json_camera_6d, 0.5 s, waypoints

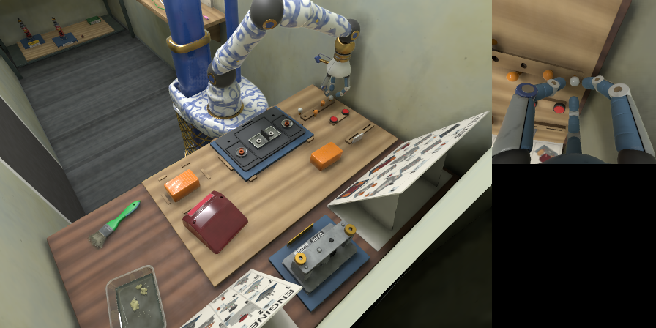R 353 -295 1168, 2 62 78, 92 -32 23, 31, tips 0 -23 147, 20 12 147, -20 12 146. Base. Camera 1574, -2 -62 -79
{"arm": {"position": [0.353, -0.295, 1.168], "rotation": [-0.398, -0.713, 0.577, 0.917, -0.323, 0.233], "gripper": 0.031, "thumb": [0.000, -0.023, 0.147], "index": [0.020, 0.012, 0.147], "middle": [-0.020, 0.012, 0.146]}, "base": [0.000, 0.000, 0.000]}

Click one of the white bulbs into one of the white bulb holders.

{"arm": {"position": [0.354, -0.284, 1.182], "rotation": [-0.398, -0.713, 0.577, 0.917, -0.325, 0.232], "gripper": 0.031, "thumb": [0.000, -0.024, 0.147], "index": [0.021, 0.012, 0.147], "middle": [-0.020, 0.012, 0.146]}, "base": [0.000, 0.000, 0.000]}
